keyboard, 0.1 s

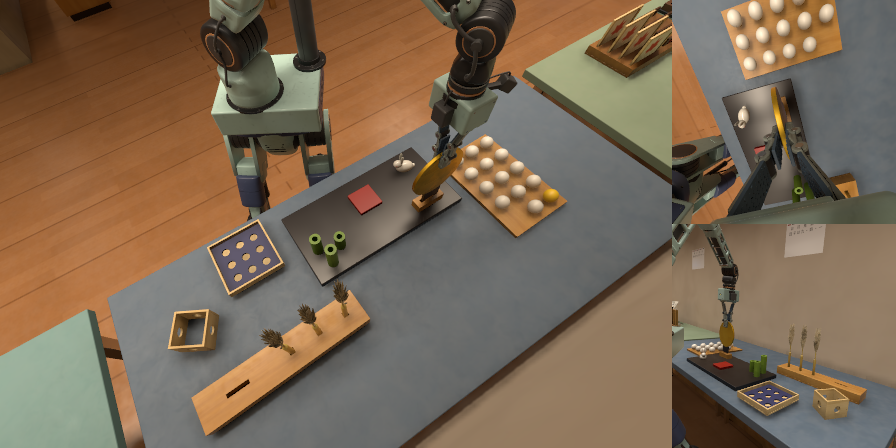R 188 569 460, 0 100 1, 52 1 -85, 7. Base. Camera 772, -7 88 47, 100 8 0

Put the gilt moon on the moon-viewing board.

> f2 x7
